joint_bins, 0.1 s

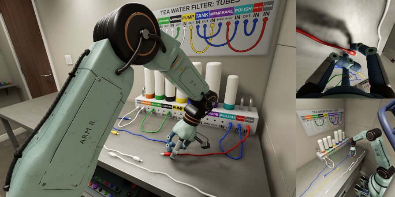R joints 19 23 99 18 70 -155, 394 -79 11, -24 33 -91, -54 74 41, 31, tips 0 29 102, 18 11 146, -18 11 146. Torso joints 164. Base. Camera -52 -248 430, 80 49 -35, 50 -86 -6

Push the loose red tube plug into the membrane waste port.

128 128 128 128 128 128 56 128 128 128 128 128 128 129 127 128 128 128 128 128
